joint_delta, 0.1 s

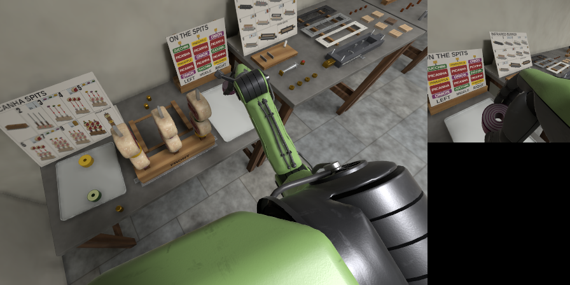R joints 13 21 119 -83 61, 562 -283 347, 43 19 -88, 65 -74 16, 48, tips 15 16 124, 23 77 125, 6 79 125, -11 43 56. Torso joints 816. Base. Camera 111 -27 834, 46 -20 -87, -40 -92 0

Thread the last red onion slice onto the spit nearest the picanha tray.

R574435550351461486t500508499i500497500m500495499r500500500 B500500500
